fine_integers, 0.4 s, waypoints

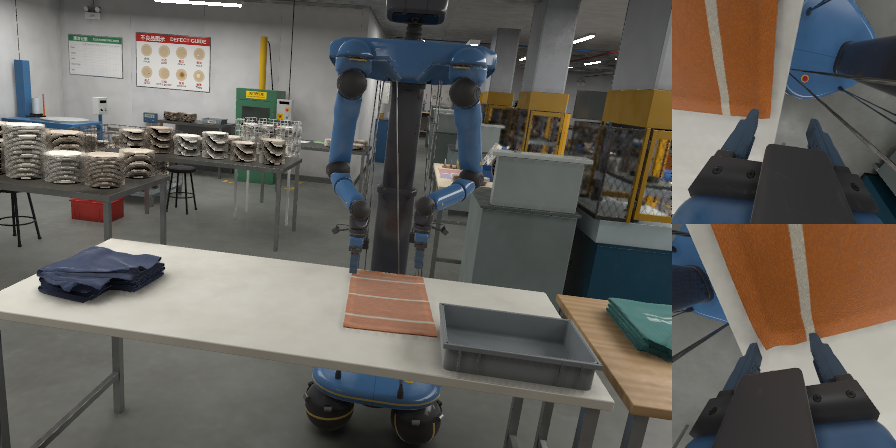R 288 -124 29, 5 0 -100, 100 1 5, 70. L 215 115 56, 0 0 -100, -100 0 0, 70. Base. Camera 2190 28 687, -96 -12 -25, -14 99 8
28788,-12381,2905,21878,21989,510,6995,21519,11479,5617,22205,-22213,15,6970,0,0,0

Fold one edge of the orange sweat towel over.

28214,-11913,3053,21643,22492,236,3595,22993,11348,4903,22590,-21811,1,3570,0,16,2
